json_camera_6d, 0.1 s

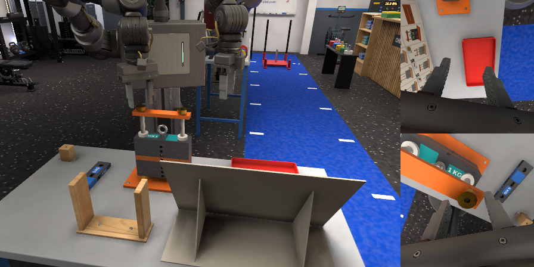R -184 -97 879, -1 90 44, -84 23 -49, 50. L 81 -125 868, -1 90 44, 44 -39 81, 50. Base. Camera 591, 1 -90 -44
{"right": {"position": [-0.184, -0.097, 0.879], "rotation": [0.542, 0.375, -0.752, -0.840, 0.228, -0.492], "gripper": 0.050}, "left": {"position": [0.081, -0.125, 0.868], "rotation": [-0.900, -0.200, 0.388, 0.436, -0.388, 0.812], "gripper": 0.050}, "base": [0.000, 0.000, 0.000]}

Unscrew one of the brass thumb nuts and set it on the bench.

{"right": {"position": [-0.184, -0.088, 0.883], "rotation": [0.523, 0.379, -0.763, -0.852, 0.221, -0.474], "gripper": 0.050}, "left": {"position": [0.082, -0.125, 0.868], "rotation": [-0.900, -0.201, 0.387, 0.436, -0.388, 0.812], "gripper": 0.050}, "base": [0.000, 0.000, 0.000]}
